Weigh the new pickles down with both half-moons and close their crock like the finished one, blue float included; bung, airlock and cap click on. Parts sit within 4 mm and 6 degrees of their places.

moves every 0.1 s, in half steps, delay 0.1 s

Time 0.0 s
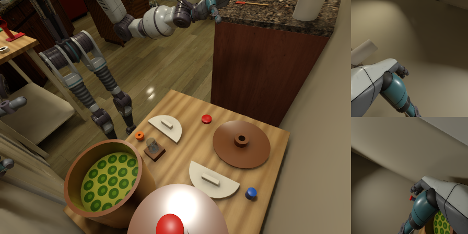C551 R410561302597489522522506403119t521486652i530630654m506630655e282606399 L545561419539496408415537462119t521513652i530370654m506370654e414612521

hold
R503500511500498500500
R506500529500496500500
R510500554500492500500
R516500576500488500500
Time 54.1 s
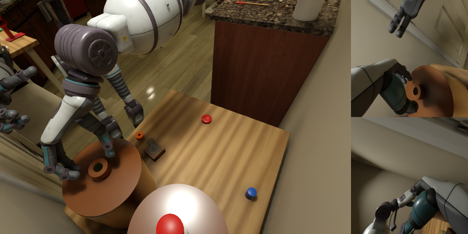C551 R401562330597478513516514402119t521486652i530630654m506630655e275594437 L440590298521591465587498549065t522485653i533400655m509399655e511539423

hold
L500500500
hold
hold
hold
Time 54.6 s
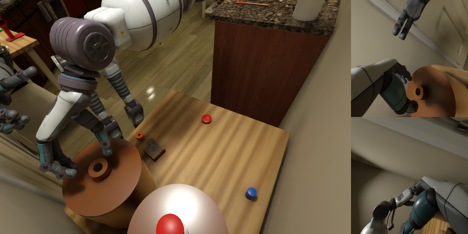C551 R401562330597478513516514402119t521486652i530630654m506630655e275594437 L440588298521591466587498549064t522484653i533400655m509399655e512537422

Lt500501500i500498500m500501500
Lt500507501i498491501m499514494
Lt500517501i494481501m498536475
Lt500525500i492480500m499542452
Lt500522498i492481497m501528449
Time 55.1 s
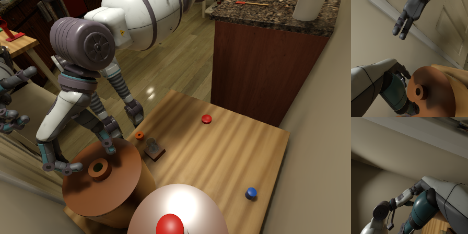C551 R401562330597478513516514402119t521486652i530630654m506630655e275594437 L440588298521591466587498549070t521496654i529385656m507427638e512537422

Li494489497m501511470
Lm501503489
Lm500500495
hold
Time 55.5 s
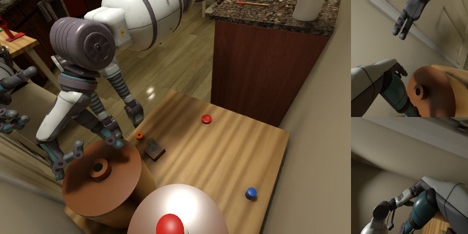C551 R401562330597478513516514402119t521486652i530630654m506630655e275594437 L440588298521591465587498549084t521513652i522370653m508446597e512537422

L500494504t500492501i499503501
L501486514t500489501i499507502
L505488535t500487501i500509502
L507502564501498503500t500489500i500510501
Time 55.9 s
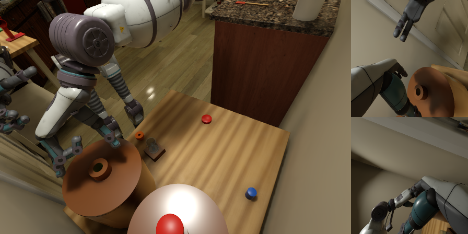C551 R401562330597478513516514402119t521486652i530630654m506630655e275594437 L440586299521591465587498549074t522504653i521375654m508445593e512537423

L510518587501496503500t500489500i500510500
L510524598502496501500t500489500i500510500
L509530600502496501500t500489500i500510500
L507536599503496502500t500489500i500510500
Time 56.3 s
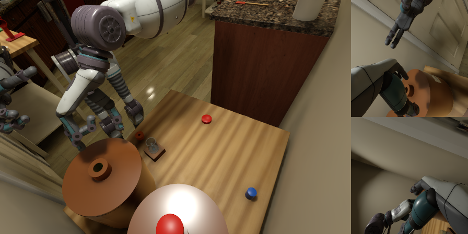C551 R401562330597478513516514402119t521486652i530630654m506630655e274594437 L442589317521592466586499551053t522491653i521389655m508445593e518540436

L507548595t500491500i500510500
L508558586502498501500t500498500i500510500
L508572574501498503500t500498500i500504500e506528573
L506584561501498503500t500498500i500504500
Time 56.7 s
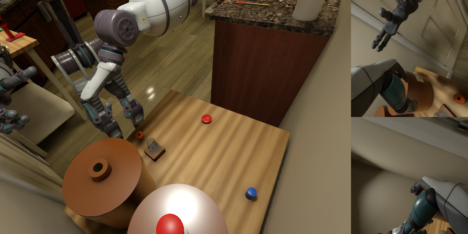C551 R401562330597478513516514402119t521486652i530630654m506630655e274594437 L443600336521592467585499553038t522482653i522402655m508445593e522545454

L505590551502498501500t500497500i500504500m500500499
L503596546t500501500i500502500
L505594542500498500500t500499500i500503500
L504594541i500500499
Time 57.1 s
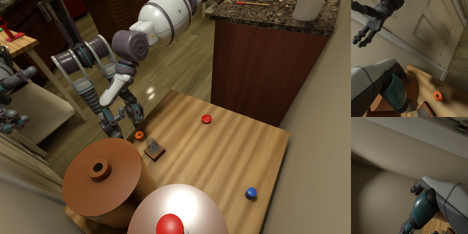C551 R401562330597478513516514402119t521486652i530630654m506630655e274594437 L444616346521592468584500554035t522480653i522404655m508445592e521553467

L502582532500498500500t500499500m500500501
L502568520i500499500
L499546509
L499526502
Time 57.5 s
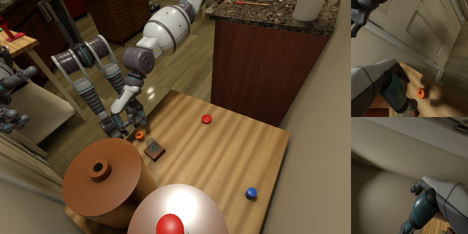C551 R401562330597478513516514402119t521486652i530630654m506630655e274594437 L445635353521593468584500555034t521480653i522404654m508446593e518560474

L500510500
hold
hold
hold
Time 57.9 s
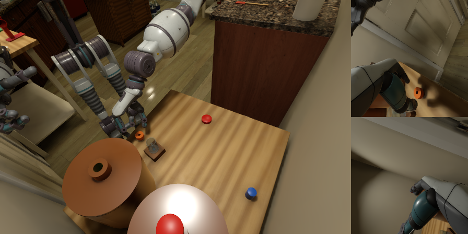C551 R401562330597478513516514402119t521486652i530630654m506630655e275594437 L445637353521593468584500555034t521480653i522404655m508446593e517561475

hold
L503514499
L504526500t500498500i500502500
L505534503t500495500i500505500
L503534502i500505500
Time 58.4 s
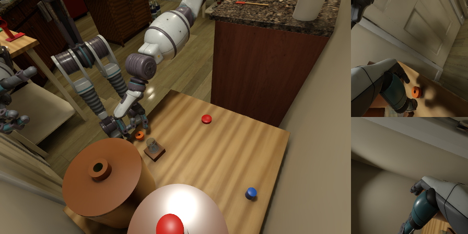C551 R401562330597478513516515402119t521486652i530630654m506630655e275594437 L446641353521593469584500555033t522479653i522405655m508446593e517562475

L502530501t500496500i500505500
L500522500t500496500i501505500
L501510498t500496500i501505500
Lt500496500i501505500
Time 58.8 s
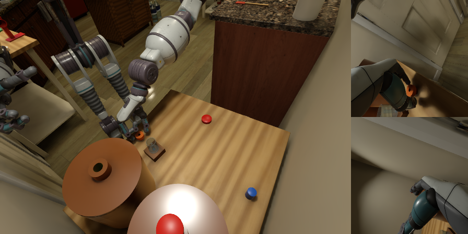C551 R401562330597478513516514402119t521486652i530630654m506630655e275594437 L446646353521593468584500555026t522474653i522410655m508446593e515564475

Lt500496500i500505500
Lt500496500i500505500
Lt500496500i500505500
Lt500498499i500503499
Lt500493498i501507498m500500497
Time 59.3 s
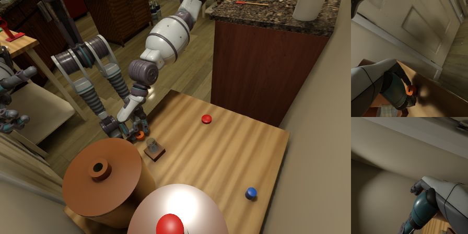C551 R401562330597478513516514402119t521486652i530630654m506630655e275594437 L446646353521593468584500555018t522470654i523416655m508446593e515564475

L500502500t501487497i502512497m500501496
Lt501486497i502513497
Lt501486497m500500496
Li501513497m500500496
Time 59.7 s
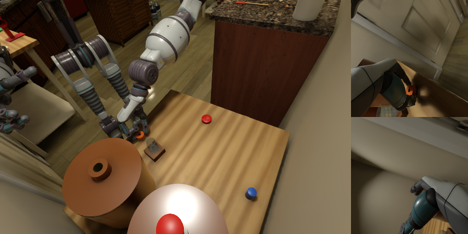C551 R401562330597478513516514402119t521486652i530630654m506630655e275594437 L446647353521593468584500555016t522469653i523418655m508446590e515564475

Lm500500496
Lm500500496
hold
Lm500500496
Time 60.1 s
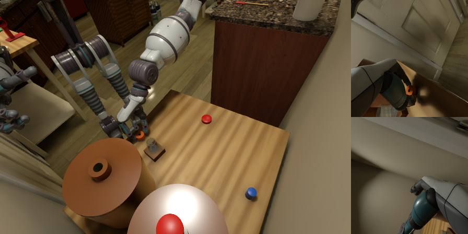C551 R401562330597478513516514402119t521486652i530630654m506630655e275594437 L446647353521593468584500555016t521469653i523418655m508446585e515564475

hold
Lm500499497
hold
L500496500
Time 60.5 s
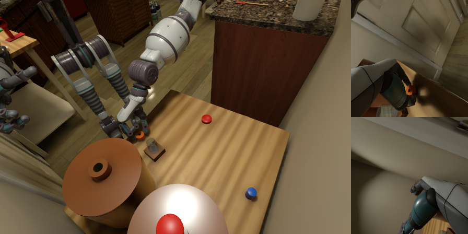C551 R401562330597478513516514402119t521486652i530630654m506630655e275594437 L446647353521593468584500555016t521469653i523418655m508445580e515564475

L500490500m500499499
L500482500e509486496
L500474500e512482495
L500470500e510484499
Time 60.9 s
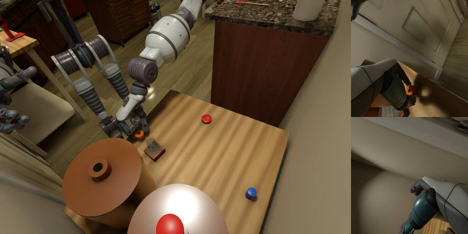C551 R401562330597478513516514402119t521486652i530630654m506630655e275594437 L446644353521592468584500555017t521469653i523418655m508444579e516563475

L499474502e506490501
L500480500e504492500
Le503496499
hold
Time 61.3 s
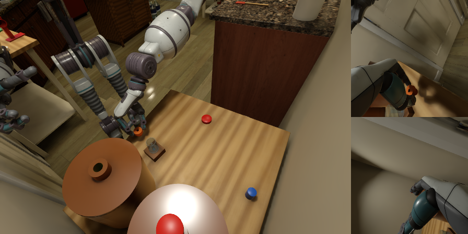C551 R401562330597478513516514402119t521486652i530630654m506630655e275594437 L446639353521593468584500555017t521469653i523418655m508444579e518561475

hold
hold
L500480496
L500460488
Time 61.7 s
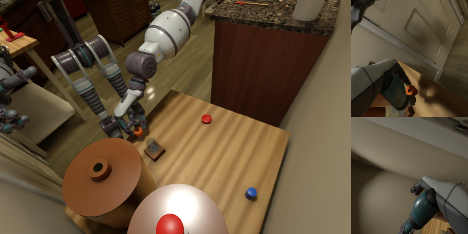C551 R401562330597478513516514402119t521486652i530630654m506630655e275594437 L446639353521593469584500555017t521469653i523418655m508444579e518561475

L498434476
L494422466502502501500
L495408458
L496402456500502500500
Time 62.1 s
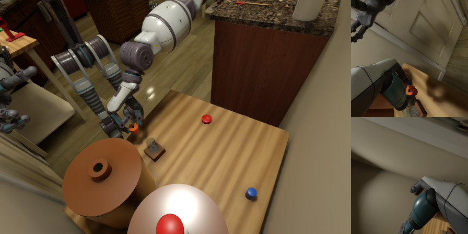C551 R401562330597478513516514402119t521486652i530630654m506630655e275594437 L445625348521593468584500554017t521469653i523418655m508444579e520556471

L495400453500502500500
L496400451
L495406446500502500500
L493410436
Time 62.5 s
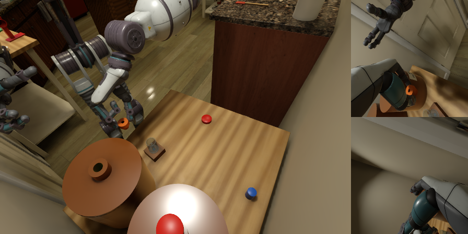C551 R401562330597478513516514402119t521486652i530630654m506630655e275594437 L444604338520593468585500553017t521469653i523418655m508444579e523548460

L492424423500502500500e497458422
L491436412500504500500
L489450403
L490462399497504501500
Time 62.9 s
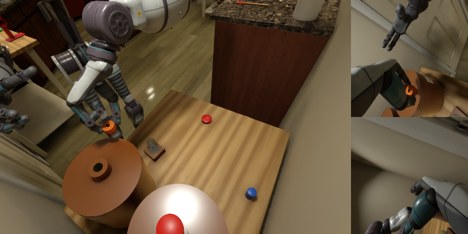C551 R401562330597478513516514402119t521486652i530630654m506630655e275594437 L442589322520593468586500551017t521469653i523418655m508444579e522539444

L491470397
L492480403498504499500
L492498426498502499500
L494518455
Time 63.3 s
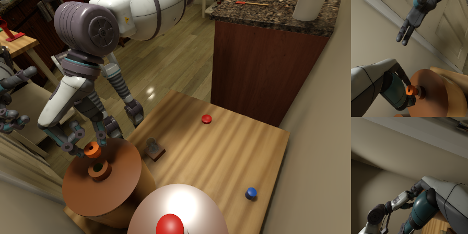C551 R401562330597478513516514402119t521486652i530630654m506630655e275594437 L440583301519592467587500549017t521469653i523418655m508444579e515536427

L498524483
L502516497
L502508501
L500508500
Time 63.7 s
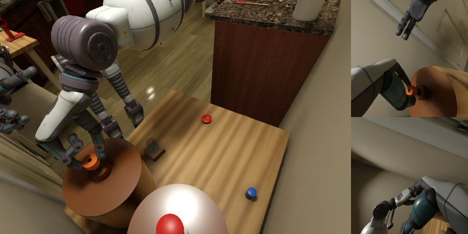C551 R401562330597478513516514402119t521486652i530630654m506630655e275594437 L440587297519592466587500549017t521469653i523418655m508444579e512537422

hold
hold
hold
hold
L499510502501500503500
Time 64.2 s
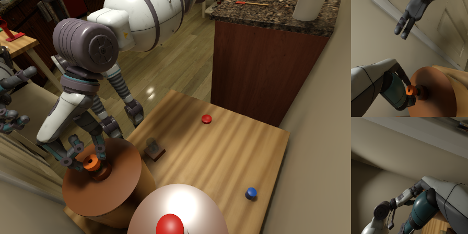C551 R401562330597478513516514402119t521486652i530630654m506630655e275594437 L440588297519592466587500549017t521469653i523418655m508444579e512538422

L497518501502500504500
L500524500
L500520500
L499520502e499504502
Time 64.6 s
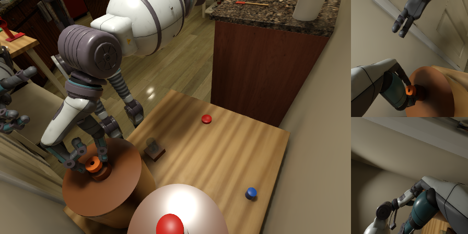C551 R401562330597478513516514402119t521486652i530630654m506630655e275594437 L439591297517593467587501549017t521469653i523418655m508444579e511540423

L500520500
L501520498
hold
Lt503486497
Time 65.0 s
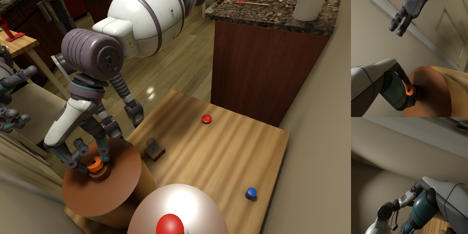C551 R401562331597478513516514402119t521486652i530630654m506630655e275594437 L439593298517593467587502549017t521469653i523419654m508444579e511540423

hold
hold
hold
Lt501488498i501510497
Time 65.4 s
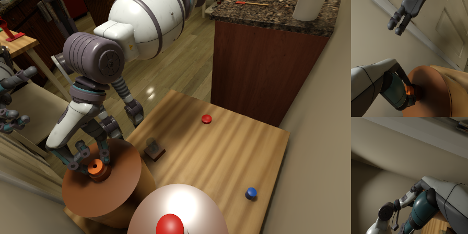C551 R401562330597478513516515402119t521486652i530630654m506630655e274594437 L439595297517593467587501549015t523467653i523420654m508444579e511541423

L501498498t500491498i501508498
L501494498t499497499i500503499
L501492498t499500500i500500501
L501492498t500501500i500499500
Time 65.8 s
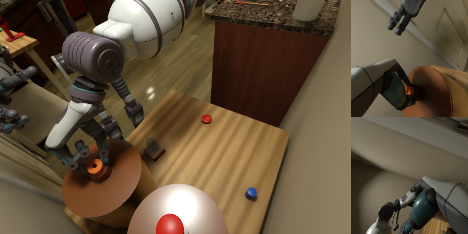C551 R401562330597478513516514402119t521486652i530630654m506630655e275594437 L439594297517593467587501549016t523468653i523419654m508444579e511541423

Lt500501500
Lt500501500i500500499
Lt500503500i499498500
Lt500507500i499491500m500501503
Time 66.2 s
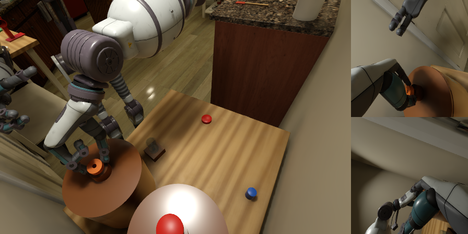C551 R401562330597478513516514402119t521486652i530630654m506630655e275594437 L439593297517593467587501549018t523469653i523418654m508444579e511540423

Lt500509500i499490500m500501508
Lt499506500m500502509
Lt499502500m500501509
L500488500m500500506
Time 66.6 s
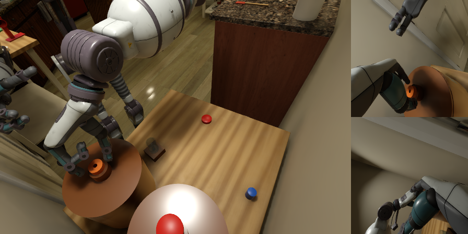C551 R401562330597478513516514402119t521486652i530630654m506630655e275594437 L439593297517593467587501549030t522478653i522407654m508446587e511540423

L500474500502502501500t499497500i500501500m500499504
L501470498507500504500t499495500i500504500
L501476498515500506500
L500482496517500507500t500496500i500504500
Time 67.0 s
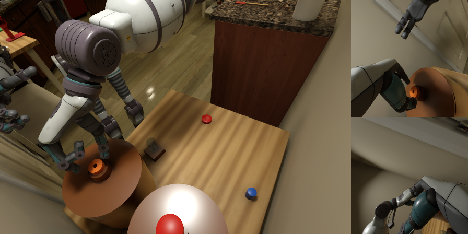C551 R401562330597478513516514402119t521486652i530630654m506630655e275594437 L439589297516594470587501549026t521474653i522409654m508446592e511538422

L500484496515500506500t500497500i500504500
L501494498510500503500t500497500i500504500
L500496500t500497500i500504500
L500498500502500501500t500497500i500504500
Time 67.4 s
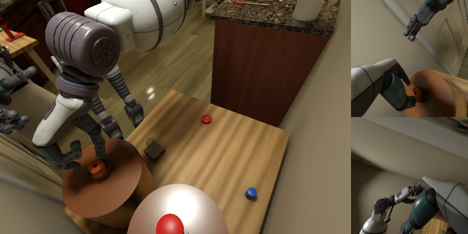C551 R401562330597478513516514402119t521486652i530630654m506630655e275594437 L439586297512597478587500549021t521471653i522413655m508446592e510535418

Lt500497500i501504500
Lt500497500i501504500
Lt500497500i501504500
Lt500496500i500504500
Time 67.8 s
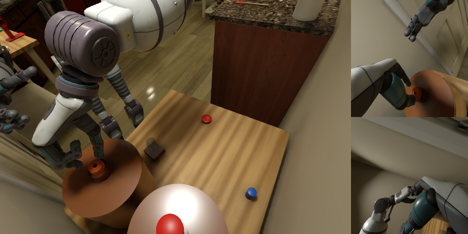C551 R401562330597478513516514402119t521486652i530630654m506630655e275594437 L439586297512597479587500549015t521468653i523418655m508445593e510535418

Li500504500
Lt500496500i500504500
Lt500496500i500504500
Lt500496500i501504500
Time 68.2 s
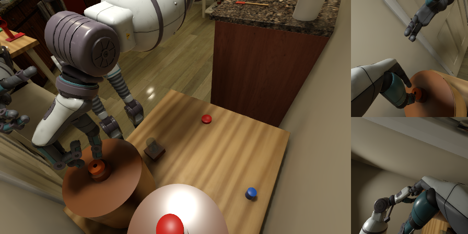C551 R401562330597478513516514402119t521486652i530630654m506630655e275594437 L439586297512597479587500549008t522463653i524423655m508445593e510535418

L500504500t500496500i501504500
L503508499t499496500i500504500
L504510498t499496500i500504500
L502508497t500496500i500504500
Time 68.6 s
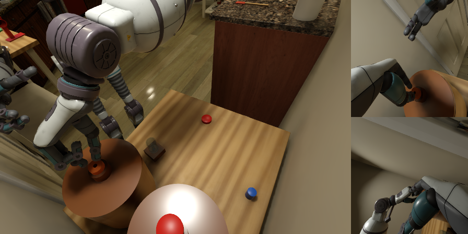C551 R401562330597478513516514402119t521486652i530630654m506630655e275594437 L440587297512597479587500549001t521458653i524428655m508445593e510536418

L499508497t500496500i500504500
L499508497t500496500i500505500
L501508498t500496500i501504500
L503508499t500496500
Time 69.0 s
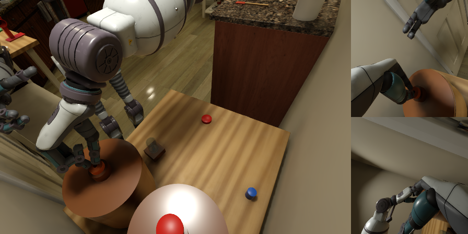C551 R401562330597478513516514402119t521486652i530630654m506630655e275594437 L440588296512597479587500549000t521453653i525433655m508445593e509536418

L503512499t500496500i500502500
L501518498t500497499i500505499
L501522498t501488496i502514495m500500497e498504499
L501532498t503477491i505524490m500501496
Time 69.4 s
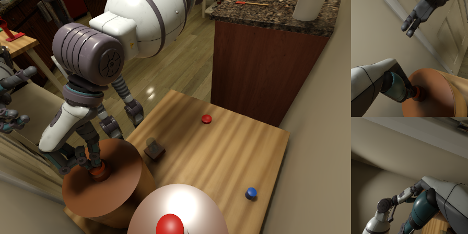C551 R401562331597478513516514402119t521486652i530630654m506630655e275594437 L440590296512597478587500549000t521452653i525436655m508445593e509537418

L503542499t501488497i501508497
L503548499t502490497i501505498m500500496
L505552499t503480494i503514495
L505548499t505468487i505527487m500500496
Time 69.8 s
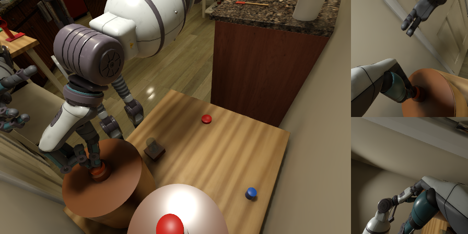C551 R401562331597478513516514402119t521486652i530630654m506630655e275594437 L440590296512597477587501549000t520452654i525438654m508446587e508537418

L504532498m500500496
L503514499t501499500i499497501
L504496498t502506501i498489502m500500501
L504482498t502520501i496474503m500500506
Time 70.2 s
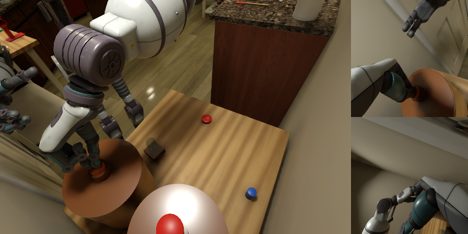C551 R401563331597478513516515402119t521486652i530630654m506630655e274594437 L440590296511597479587501549000t519452654i525437655m508446583e509538418

L501480498t502527500i496468501m500500509
L500484500t501523499i497472499m500500507
Li499484497
Li500493498
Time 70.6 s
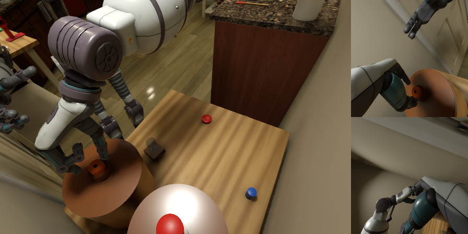C551 R401561330597478513516514402119t521486652i530630654m506630655e275594437 L440587296512597479587500549031t522478654i522406656m509446592e509536417

hold
Lt500501500
L500504500
L500506500
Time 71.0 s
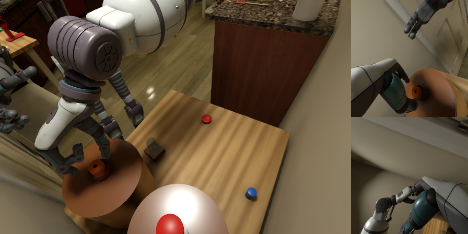C551 R401562330597478513516514402119t521486652i530630654m506630655e275594437 L440587296512597479587500549036t522481653i522403655m509446593e509536417

hold
hold
hold
L505490512
L513480526498502499500
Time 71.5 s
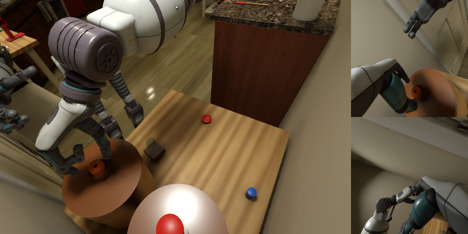C551 R401562330597478513516514402119t521486652i530630654m506630655e275594437 L440588296512597479587500549036t522481653i522402655m509446593e509536417

L529482554495504497500e538488554
L543500581493506496500e549496582
L552518597491508495500e552508605
L553536600490508497500e547518611
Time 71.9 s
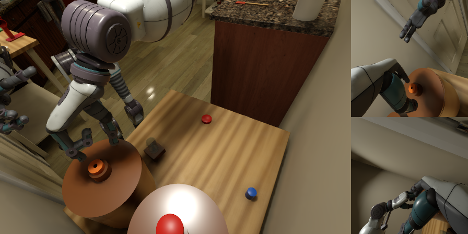C551 R401562330597478513516514402119t521486652i530630654m506630655e275594437 L446585305514596475588500547036t522481653i522402655m509446593e516534428

L550550594490508497500
L545562586493506496500
L538580573495506497500
L530594559495504497500
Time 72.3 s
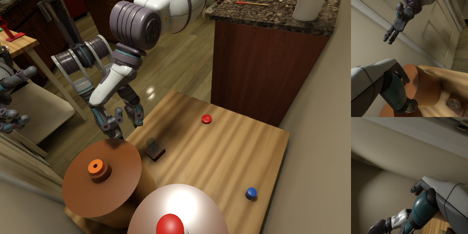C551 R401562330597478513516514402119t521486652i530630654m506630655e274594437 L456594325515593467591500542036t522481653i522402655m509446593e524539450

L522606541497502498500
L514606527498502499500e488536532
L509592517e488530516
L504572509e488526509
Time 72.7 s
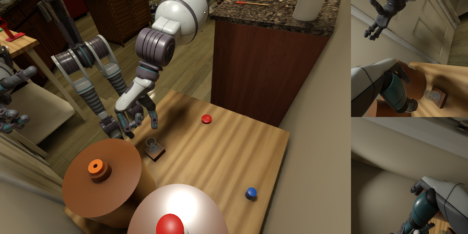C551 R401562330597478513516514402119t521486652i530630654m506630655e274594437 L461615334515592464592500540036t522481653i522402655m509446593e523547462

L501550505
L502522501
L500506500
L497504501
